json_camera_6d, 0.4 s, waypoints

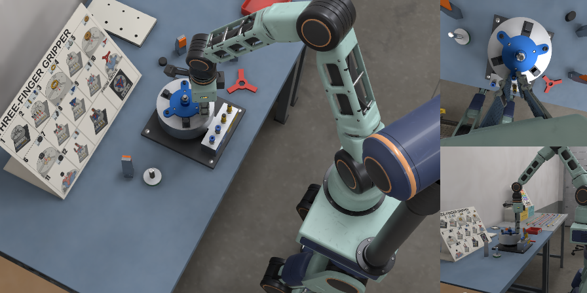R -42 -102 1913, -1 39 92, -6 -92 39, 16. Base. Camera 1849, 1 -39 -92
{"arm": {"position": [-0.042, -0.102, 1.913], "rotation": [-0.998, 0.048, -0.031, -0.056, -0.918, 0.393], "gripper": 0.016}, "base": [0.000, 0.000, 0.000]}

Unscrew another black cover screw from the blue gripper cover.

{"arm": {"position": [-0.042, -0.102, 1.914], "rotation": [-0.687, -0.671, 0.278, 0.726, -0.628, 0.279], "gripper": 0.016}, "base": [0.000, 0.000, 0.000]}
